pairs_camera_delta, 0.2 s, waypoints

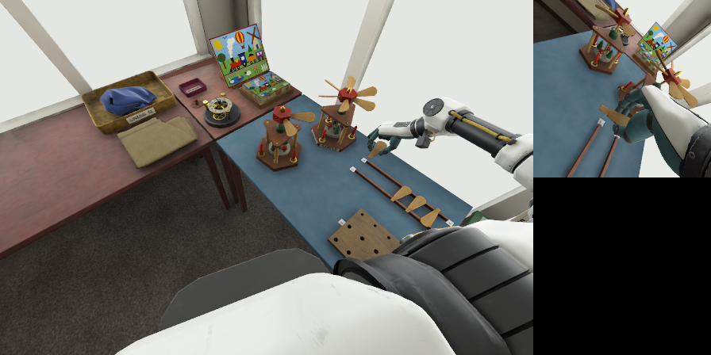R 398 -101 735, -4 54 84, -71 -61 36, 20, tips 15 30 124, 24 64 125, 7 66 125, -10 42 56, -22 42 51. Base. Camera 732, 0 -55 -83

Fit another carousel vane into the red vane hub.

position x=-38 y=-33 z=-20 rotation rx=+2.5 ry=-3.0 rz=-1.7 grip=-15 thumb thumb_x=+2 thumb_y=+19 thumb_z=-6 index index_x=-2 index_y=-10 index_z=-3 middle middle_x=-1 middle_y=-9 middle_z=-3 ring ring_x=+0 ring_y=-1 ring_z=+1 little little_x=+0 little_y=+0 little_z=+0 | base forward=+0 left=+0 turn_left=+0.0
